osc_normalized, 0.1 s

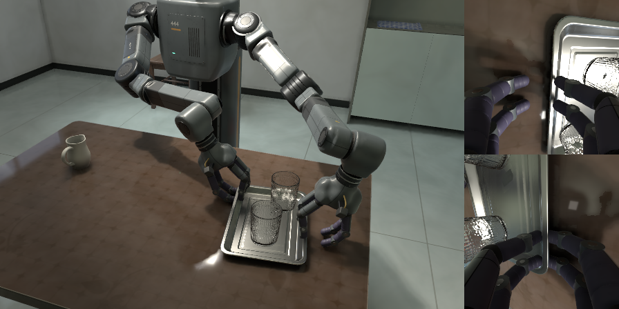R 556 416 20, -12 52 -85, 20 -82 -53, 0, tips 22 -6 173, 22 10 173, -22 10 173, -22 -7 173. L 643 666 29, 7 -29 -95, 23 -93 30, 38, tips 22 28 176, 22 -29 176, -22 -29 176, -22 29 176. Camera 1467 781 712, -80 -34 -49, -41 91 2

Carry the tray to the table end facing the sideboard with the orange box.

[0.000, 0.000, 0.000, 0.000, 0.000, 0.000, 1.00, 0.000, 0.000, 0.000, 0.000, 0.000, 0.000, 0.000, 0.000, 0.000, 0.000, 0.000, 0.000, 0.001, 0.003, -0.005, 0.008, -0.001, 0.000, 0.52, 0.000, 0.000, 0.000, 0.000, 0.000, 0.000, 0.000, 0.000, 0.000, 0.000, 0.000, 0.000]
